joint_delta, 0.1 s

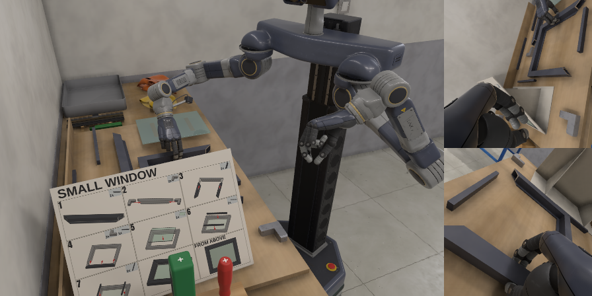R joints 73 72 -88 94 103 -69 -53, 447 -254 41, -1 2 -100, 38 93 2, 24, tips 15 28 124, 24 67 125, 6 67 125, -10 43 56, -22 42 51. L joints 80 70 -40 115 98 -93 -38, 399 298 260, 42 7 -90, -46 87 -15, 5, tips 15 -37 125, 24 -57 125, 6 -57 125, -10 -41 66, -21 -39 59. Torso joints 555. Base. Camera 1077 715 749, -57 -64 -51, -74 67 -1

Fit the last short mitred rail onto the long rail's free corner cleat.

R500499500498499501498487t500503499i499499500m500499500r500500500l500500500 L500500500500500500500501t500501500i500500499m500500499r500500500l500500500 B500500500
